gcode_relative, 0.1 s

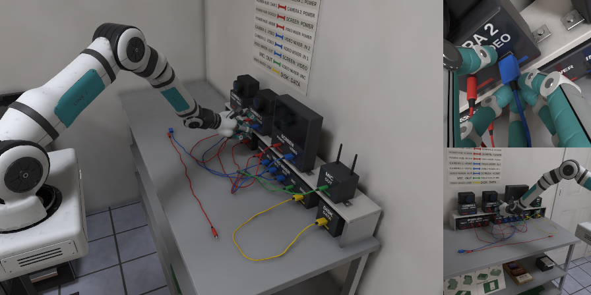R 770 367 145, 90 5 -42, -42 0 -91, 30, tips 0 -44 147, 12 0 147, 6 11 149, -7 10 149, -13 -1 148. Base. Camera 240 -607 755, 33 78 -53, 92 -39 0

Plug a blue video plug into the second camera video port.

G91 G1 X0.0 Y0.0 Z0.0 A0.0 B0.0 C0.0 S14.6
